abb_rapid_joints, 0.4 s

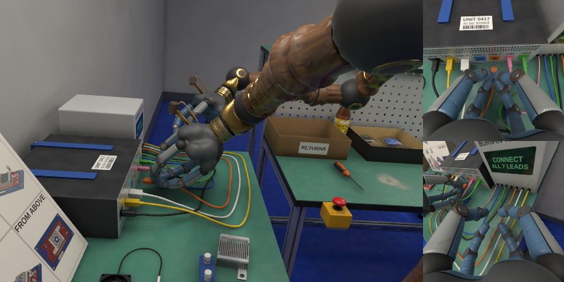R joints 98 43 -90 101 85 -57 109, 672 -433 59, 63 54 -56, -18 -59 -78, 36, tips 0 -28 179, 28 0 179, 0 27 179, -27 0 179. L joints -4 84 -119 86 -147 67 64, 747 -216 49, 71 -10 -69, 39 -77 51, 5, tips 0 12 178, 13 0 178, 1 -12 178, -13 1 178. Torso joints 342. Camera 745 492 454, -15 -91 -39, -99 13 8
T_ROB_R: MoveAbsJ [97.9,43.3,-89.8,100.7,84.6,-57.4,109.4], vmax, fine, tool0;
T_ROB_R: g_MoveTo 35.8;
T_ROB_R: Set_thumb [0.0,-27.9,179.1];
T_ROB_R: Set_index [27.5,0.0,179.0];
T_ROB_R: Set_middle [0.0,27.5,179.0];
T_ROB_R: Set_ring [-27.5,0.0,178.9];
T_ROB_L: MoveAbsJ [-3.8,84.0,-119.1,86.3,-146.5,66.6,64.4], vmax, fine, tool0;
T_ROB_L: g_MoveTo 5.1;
T_ROB_L: Set_thumb [0.0,12.3,178.3];
T_ROB_L: Set_index [12.7,0.4,177.8];
T_ROB_L: Set_middle [1.3,-12.4,178.2];
T_ROB_L: Set_ring [-13.0,0.9,178.3];
Set_torso [342.0];

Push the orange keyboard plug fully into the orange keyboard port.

T_ROB_R: MoveAbsJ [97.9,43.3,-89.9,100.8,84.5,-57.3,109.5], vmax, fine, tool0;
T_ROB_R: Set_thumb [0.0,-27.8,179.1];
T_ROB_R: Set_index [27.9,0.0,179.1];
T_ROB_R: Set_middle [0.0,27.9,179.1];
T_ROB_R: Set_ring [-27.8,0.0,179.1];
T_ROB_L: MoveAbsJ [-7.9,83.0,-116.5,81.2,-142.7,73.1,66.9], vmax, fine, tool0;
T_ROB_L: g_MoveTo 0.0;
T_ROB_L: Set_thumb [0.0,10.1,177.2];
T_ROB_L: Set_index [9.5,0.3,176.1];
T_ROB_L: Set_middle [0.2,-8.9,176.4];
T_ROB_L: Set_ring [-9.9,-0.4,176.3];
